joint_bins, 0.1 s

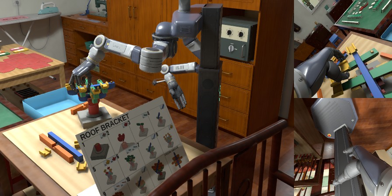R joints -3 -34 9 112 39 -115 77, 85 -81 763, -42 90 -13, -31 -27 -91, 96, tips 15 -12 123, 21 106 124, 4 106 125, -13 107 122, -28 104 102. L joints 90 95 -83 112 63 -76 66, 433 441 1021, 3 0 -100, -76 -65 -2, 45, tips 15 -16 125, 24 -77 126, 7 -76 125, -10 -40 61, -22 -40 55. Torso joints 560. Base. Camera -324 1762 1606, 28 -87 -40, -95 -30 -3

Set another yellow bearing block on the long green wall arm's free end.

128 128 128 128 128 128 128 255 128 128 128 128 128 128 128 128 128 128 128 128 128 128 128 128 128 129 128 129 128 128 121 128 128 128 128 128 128 128 128 128 128 128 129 129 129 129 128 128 128 128
